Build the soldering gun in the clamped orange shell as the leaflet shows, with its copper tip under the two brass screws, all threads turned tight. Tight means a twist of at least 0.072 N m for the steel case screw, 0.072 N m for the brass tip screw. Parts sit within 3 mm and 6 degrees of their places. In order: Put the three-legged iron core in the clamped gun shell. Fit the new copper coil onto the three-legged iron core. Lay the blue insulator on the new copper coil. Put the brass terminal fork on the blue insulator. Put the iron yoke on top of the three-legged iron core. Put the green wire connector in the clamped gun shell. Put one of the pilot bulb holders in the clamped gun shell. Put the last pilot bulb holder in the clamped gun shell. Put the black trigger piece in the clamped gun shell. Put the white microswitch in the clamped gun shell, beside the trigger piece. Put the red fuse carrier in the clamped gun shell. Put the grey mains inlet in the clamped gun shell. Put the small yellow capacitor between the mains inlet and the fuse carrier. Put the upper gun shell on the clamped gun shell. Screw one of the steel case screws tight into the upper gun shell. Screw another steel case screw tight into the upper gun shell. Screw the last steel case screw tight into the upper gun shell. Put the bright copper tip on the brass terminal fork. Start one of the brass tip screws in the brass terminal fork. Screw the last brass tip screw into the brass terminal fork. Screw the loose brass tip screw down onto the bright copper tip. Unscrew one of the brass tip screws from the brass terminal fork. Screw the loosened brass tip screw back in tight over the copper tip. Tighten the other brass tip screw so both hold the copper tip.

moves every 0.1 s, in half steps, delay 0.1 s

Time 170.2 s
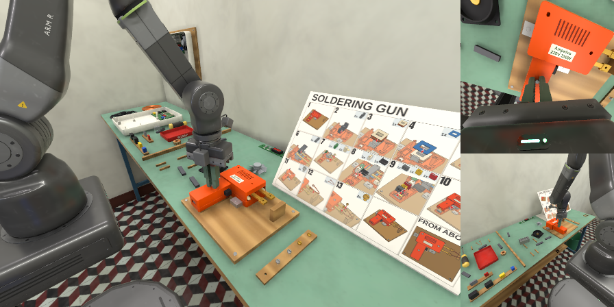C528 R485589367500600500577500436008e448446366

R498500499500610500500
R498500499500612500500
R498500499500612500500
R498500499500610500500
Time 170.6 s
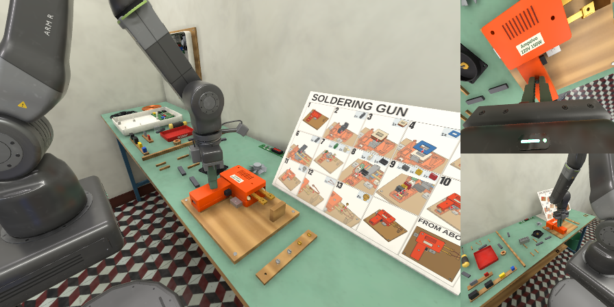C528 R485589367500600500506500400008e448446366

R498500499500610500500
R498500499500610500500
R498500499500612500500
R498500499500612500500
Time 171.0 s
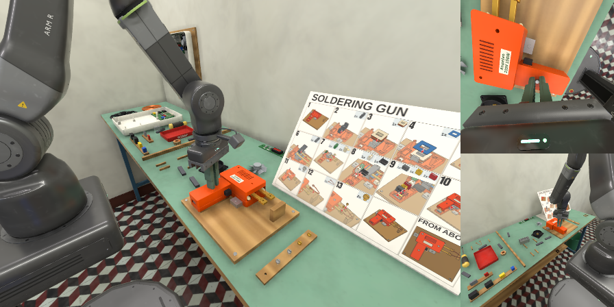C528 R485589367500600500432500427008e448446366

R498500499500610500500
R498500499500610500500
R498500499500610500500
R498500499500612500500
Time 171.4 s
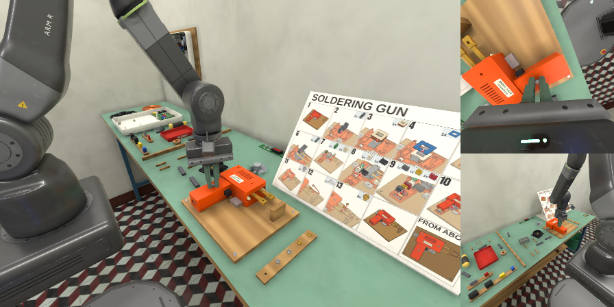C528 R485589367500600500400500499008e448446366

R498500499500612500500
R498498499500610500500
R498498499500602500500
R498498499500566500500
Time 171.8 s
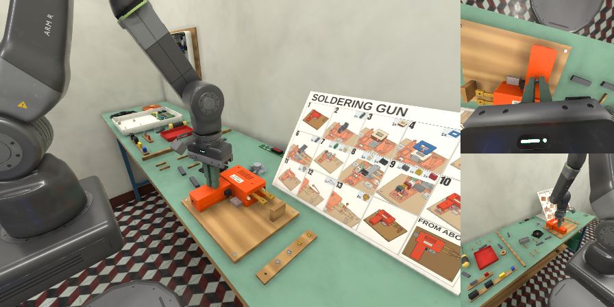C528 R485589367500600501429500571008e448446366

hold
R498498499500504500500
hold
R498498499500500500510
R498498499500500500506
hold
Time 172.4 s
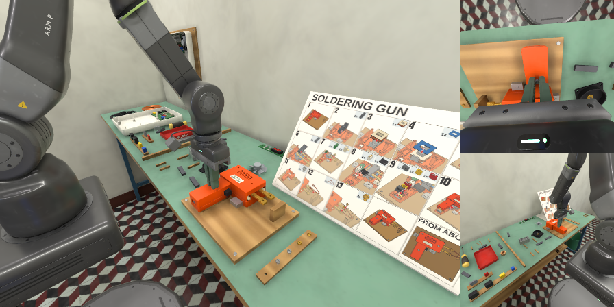C528 R485589367500600501438500578008e448446366

hold
hold
R498500499
hold
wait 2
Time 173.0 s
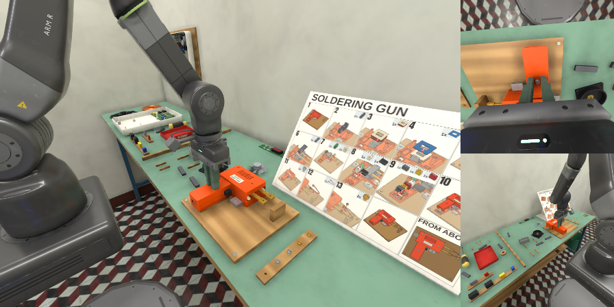C528 R485589367500600501438499578014e448446366

R498498499500456500500
R498498499500412500500
R498498499500396500500
R497500500500394500500
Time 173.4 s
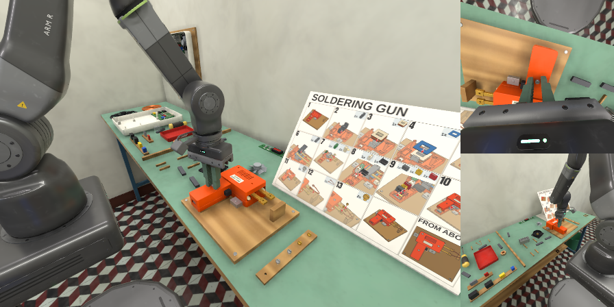C528 R485589367500600500408499539014e448446366

R499500502500394500500
R498498499500394500500
R498498499500394500500
R498498499500394500500
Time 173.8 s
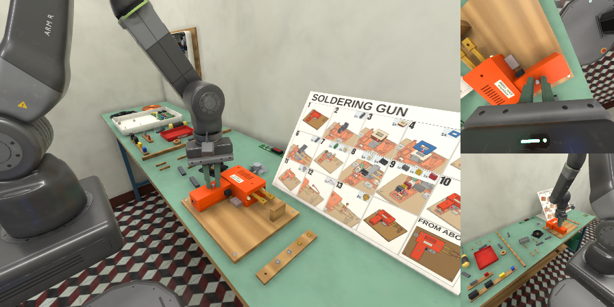C528 R485589367500600500407499463014e448446366

R497500500500394500500
R498500499500394500500
R498500499500394500500
R498498499500394500500
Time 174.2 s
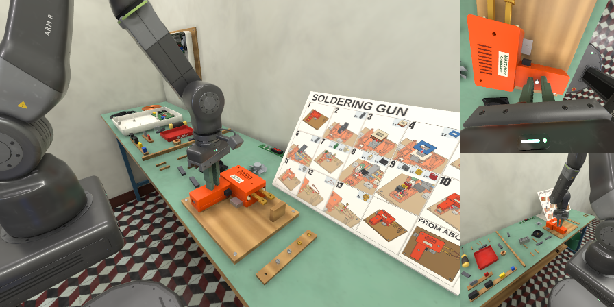C528 R485589367500600500460499408014e448446366

R497498500500392500500
R500498500500392500500
R500500500500394500500
R498500499500394500500
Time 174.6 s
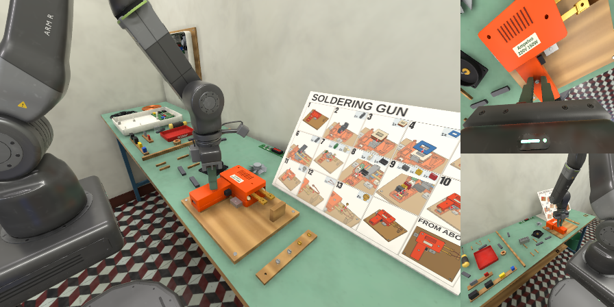C528 R485589367500600500537500407014e448446366

R498498499500394500500
R498498499500394500500
R498498499500394500500
R497500500500394500500
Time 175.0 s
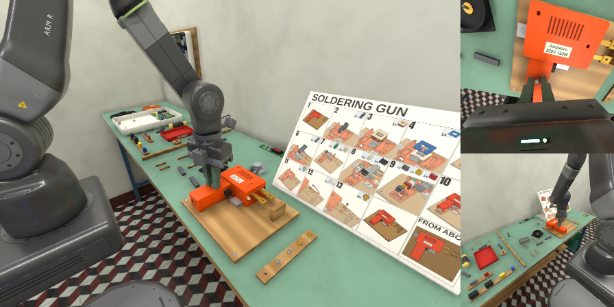C528 R485589367500600500592500460014e448446366

R497500500500394500500
R498500499500394500500
R500498500500394500500
R500498500500394500500
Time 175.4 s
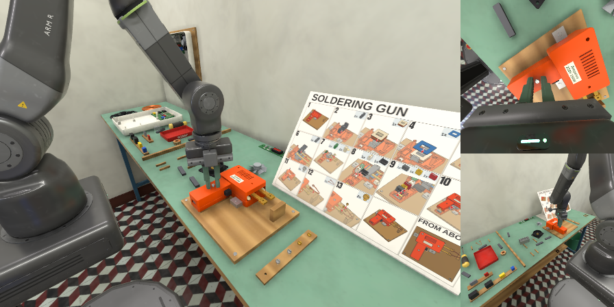C528 R485589367500600500593500536014e448446366

R497498500500394500500
R498500499500394500500
R498500499501392498500
R498498499501392498500
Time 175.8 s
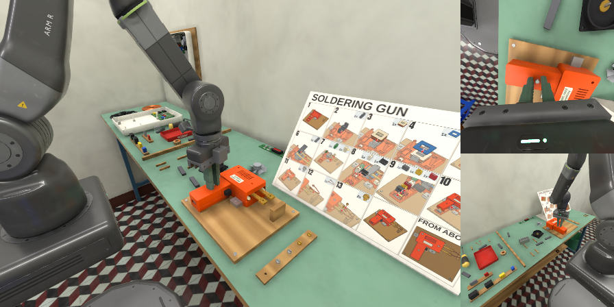C528 R485589367500600500540500591014e448446366

R497498500500394500500
R497498500500402500486
R500498500500440500500
R498498499500482500500
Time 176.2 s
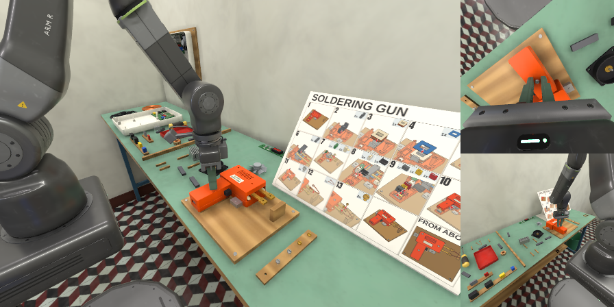C528 R485589367500600500477500597014e447446366

R498500499500514500500
R498500499500536500500
R498500499500568500500
R498500499500594500500
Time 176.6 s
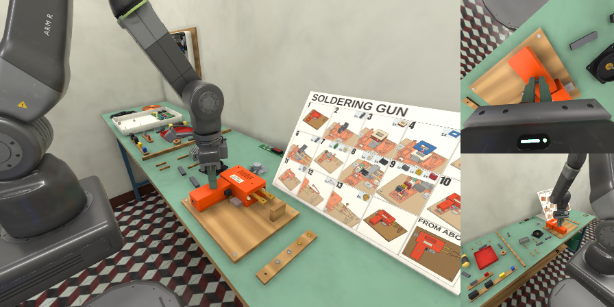C528 R485589367500600500503500600008e447446366

R498500499500608500500
R498500499500612500500
R498500499500612500500
R498500499500610500500
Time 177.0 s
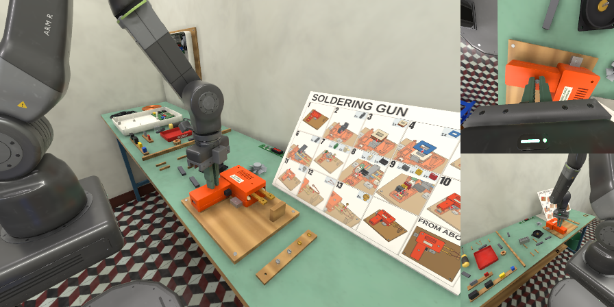C528 R485589367500600500574500567008e447446366

R498500499500610500500
R498500499500610500500
R498500499500612500500
R498500499500612500500
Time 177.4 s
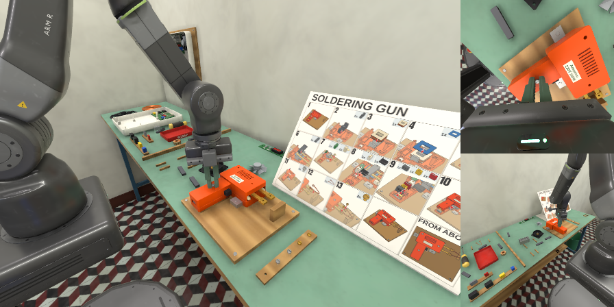C528 R485589367500600500600500492008e447446366

R498500499500610500500
R498500499500610500500
R498500499500612500500
R498500499500612500500
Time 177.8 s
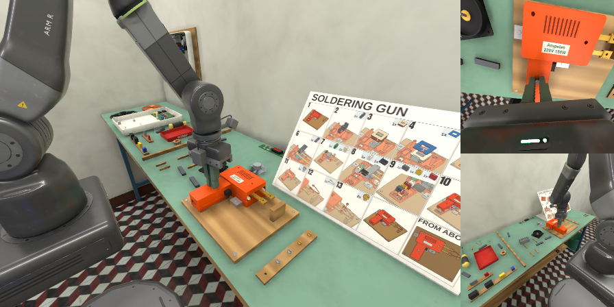C528 R485589367500600500563500422008e447446366

R498500499500610500500
R498500499500610500500
R498500499500612500500
R498500499500612500500
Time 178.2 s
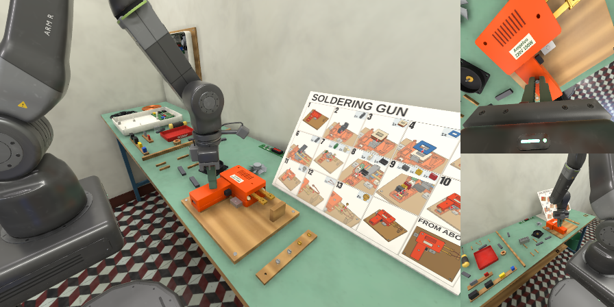C528 R485589367500600499486500401008e448446366

R498500499500610500500
R498500499500610500500
R498500499500612500500
R498500499500612500500
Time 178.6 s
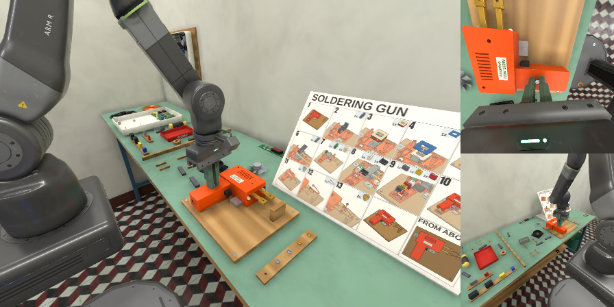C528 R485589367499600500419499442008e448446366

R498500499501610498500
R498500499501610498500
R498498499500612500500
R498498499500612500500
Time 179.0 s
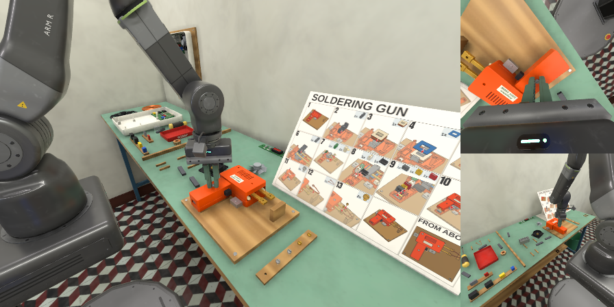C528 R485589367500600500402500520008e448446366

R498498499500610500500
R498498499500602500510
R498498499500566500506
R498498499500526500500
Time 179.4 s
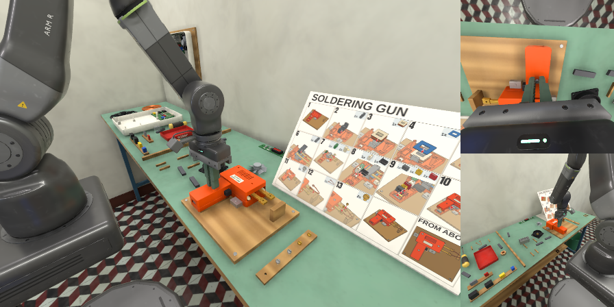C528 R485589367500600501436499577008e448446366

hold
hold
hold
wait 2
R498500499
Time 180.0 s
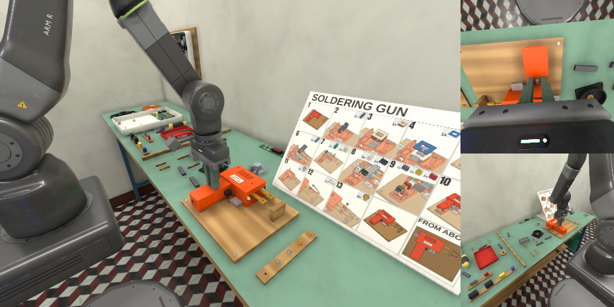C528 R485589367500600501438499578014e448446366

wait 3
R498498499500458500500
R498498499500414500500
R499498502500396500500
R499500502500394500500
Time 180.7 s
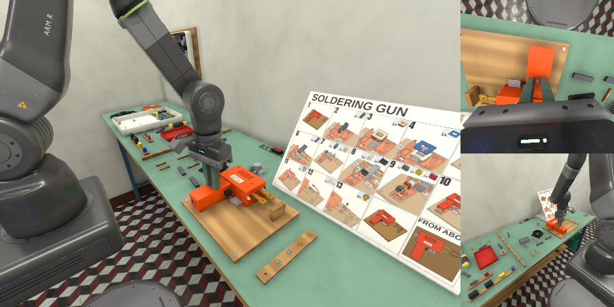C528 R485589367500600500412499548014e448446366

R498500499500394500500
R498500499500394500500
R498498499500394500500
R497498500500392500500
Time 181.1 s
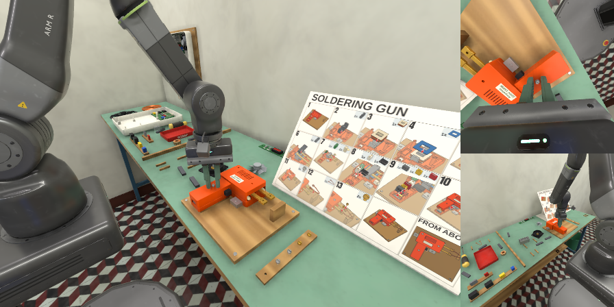C528 R485589367499600500404499473014e448446366

R498498499500394500500
R498500499500394500500
R498500499500394500500
R497498500500394500500
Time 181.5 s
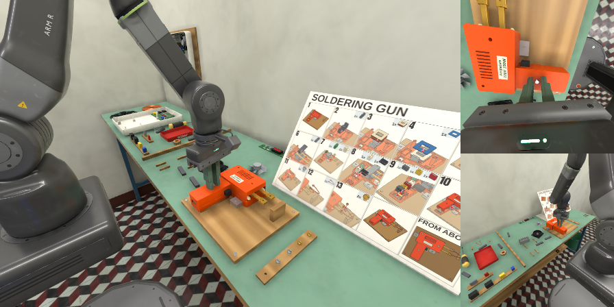C528 R485589367500600499451499413014e448446366

R498498499500394500500
R498498499500394500500
R498500499500394500500
R500500500500394500500
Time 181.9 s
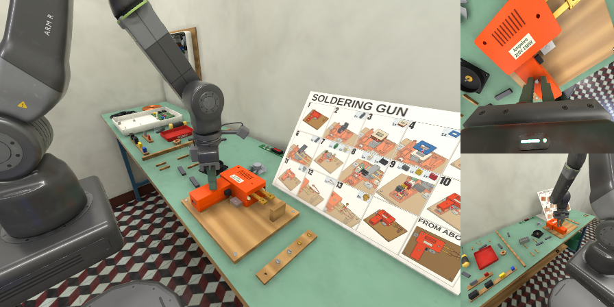C528 R485589367500600499527499404014e448446366

R500500500500394500500
R498498499500394500500
R498498499500392500500
R497498500500392500500
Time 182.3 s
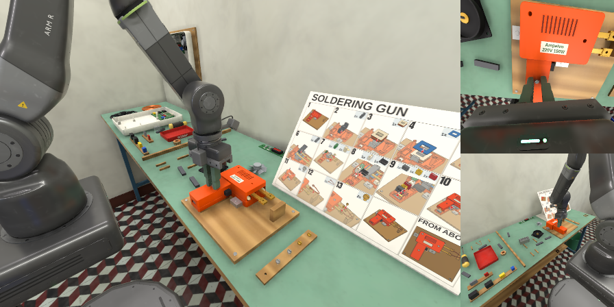C528 R485589367500600500587500450014e448446366

R497500500500394500500
R498500499500394500500
R498498499500394500500
R500498500500394500500
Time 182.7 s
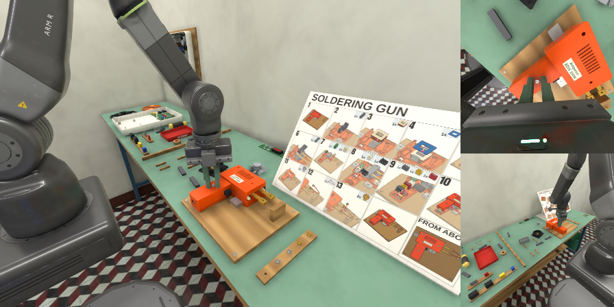C528 R485589367500600500596500527014e448446366

R499498502500394500500
R498500499500394500500
R498500499500394500500
R498500499500394500500
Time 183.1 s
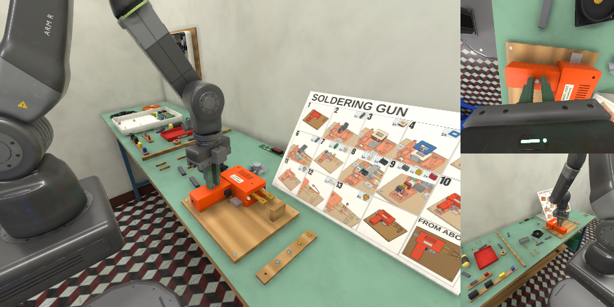C528 R485589367500600500550500587014e448446366

R497498500501394498500
R497498500501402498486
R498498499500438500500
R498498499500482500500
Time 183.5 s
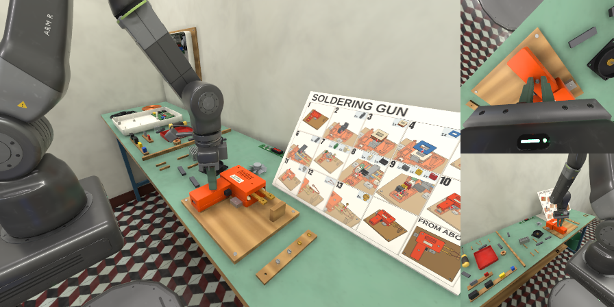C528 R485589367500600500480500598014e448446366

R498498499500514500500
R498498499500536500500
R498498499500568500500
R498498499500596500500
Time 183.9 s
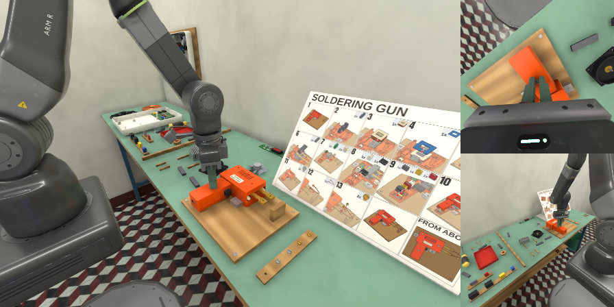C528 R485589367500600500495500600008e447446366

R498498499500608500500
R498498499500610500500
R498498499500612500500
R498498499500612500500
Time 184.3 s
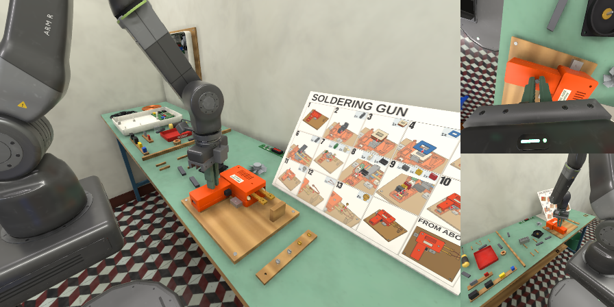C528 R485589367500600500567500574008e447446366

R498498499500610500500
R498498499500610500500
R498498499500612500500
R498498499500612500500
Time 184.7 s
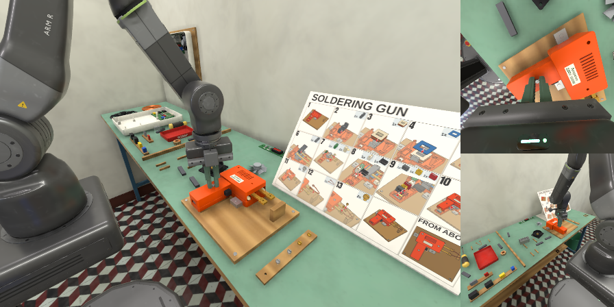C528 R485589367500600500600500502008e447446366

R498498499500610500500
R498498499500610500500
R498498499500612500500
R498498499500612500500
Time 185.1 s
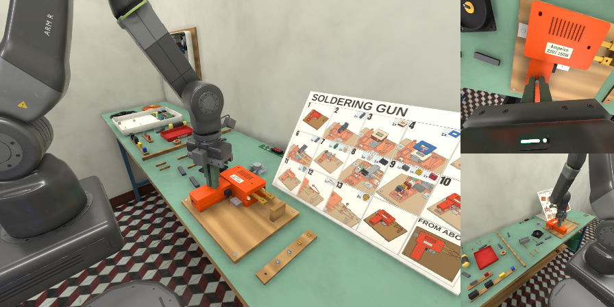C528 R485589367500600500570500428008e447446366

R498498499500610500500
R498498499500610500500
R498498499500610500500
R498498499500612500500
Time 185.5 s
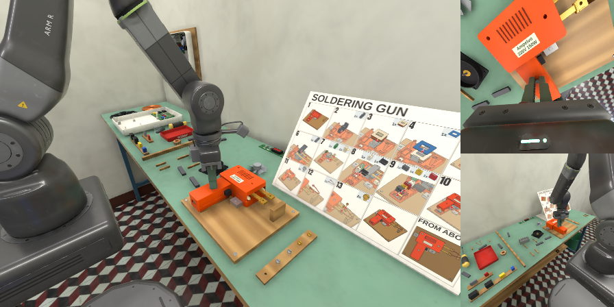C528 R485589367500600500496500400008e448446366

R498498499500612500500
R498498499500610500500
R498498499500610500500
R498498499500612500500
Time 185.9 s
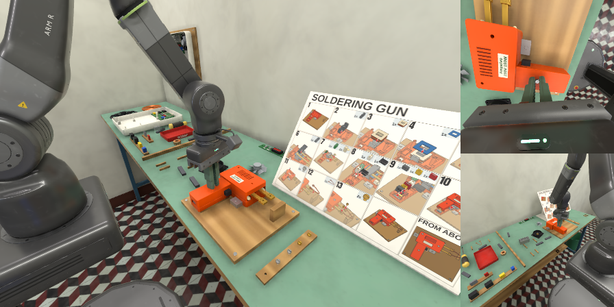C528 R485589367500600500425499434008e448446366

R498498499500612500500
R498498499500610500500
R498498499500610500500
R498498499500612500500
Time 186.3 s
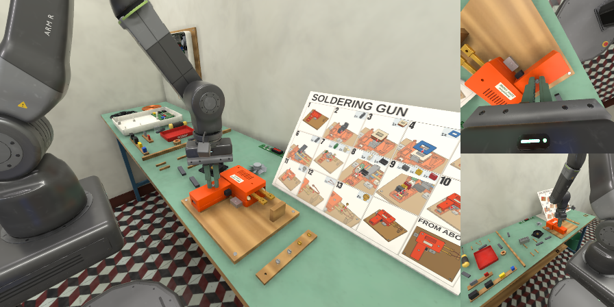C528 R485589367499600500401499510008e448446366

R498498499498612499500
R498498499498604499510
R498498499500566500506
hold
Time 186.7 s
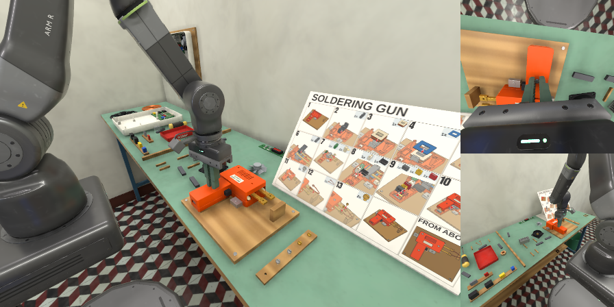C528 R485589367500600500435500576008e448446366

R498498499500504500500
hold
hold
hold
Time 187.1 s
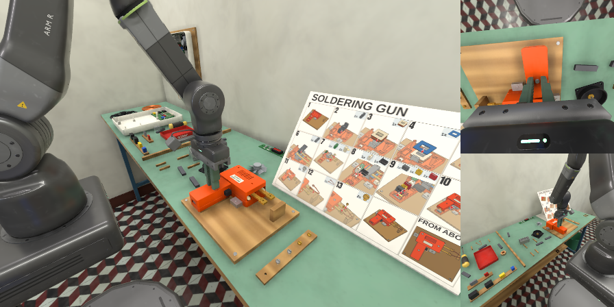C528 R485589367499600500439499579014e448446366

hold
R498500499501456498500
R498500499501412498500
R498498499500394500500
R498498499498394499500
